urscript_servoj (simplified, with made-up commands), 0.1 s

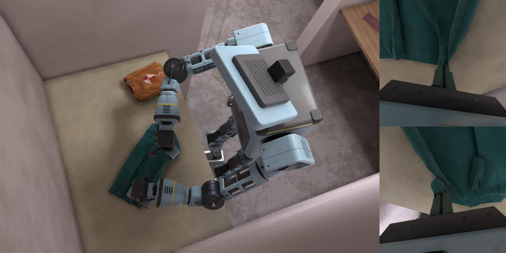R joints 80 5 -95 80 79 -76 -138, 398 60 94, -10 11 -99, 56 -82 -14, 3. L joints 56 13 -33 55 25 -94 -113, 571 255 54, 3 11 -99, -76 65 5, 3. Torso joints 511. Base. Camera 558 492 1670, -17 -33 -93, -97 20 11
right: servoj([1.3921, 0.0807, -1.6581, 1.3877, 1.3799, -1.3228, -2.4169])
right: rq_move(248)
left: servoj([0.9809, 0.2278, -0.5761, 0.9622, 0.4427, -1.6350, -1.9739])
left: rq_move(248)
set_torso([0.511])
set_base([0.000, 0.000, 0.0000])

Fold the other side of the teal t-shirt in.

right: servoj([1.3896, 0.1133, -1.6362, 1.3499, 1.4104, -1.3170, -2.5104])
right: rq_move(253)
left: servoj([0.9995, 0.2086, -0.5913, 0.9286, 0.4257, -1.6251, -1.9673])
left: rq_move(253)
